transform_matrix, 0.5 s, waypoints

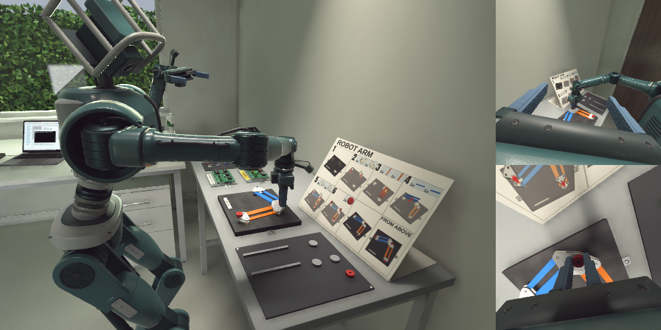R 553 -70 52, 1 0 -100, -22 -97 0, 20. L 305 278 453, 59 -81 -7, -81 -58 -12, 110. Base. Camera 170 -864 523, 28 89 -36, 96 -29 2
right matrix: 0.974 -0.225 0.013 0.553 -0.225 -0.974 -0.003 -0.070 0.013 0.000 -1.000 0.052; gripper: 0.020
left matrix: -0.053 -0.808 0.586 0.305 -0.124 -0.577 -0.807 0.278 0.991 -0.116 -0.069 0.453; gripper: 0.110
base: 0.000 0.000 0.000

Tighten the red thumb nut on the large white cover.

right matrix: 0.215 -0.977 0.001 0.549 -0.977 -0.215 0.003 -0.069 -0.003 -0.002 -1.000 0.052; gripper: 0.000
left matrix: -0.054 -0.808 0.586 0.305 -0.124 -0.577 -0.807 0.278 0.991 -0.116 -0.069 0.453
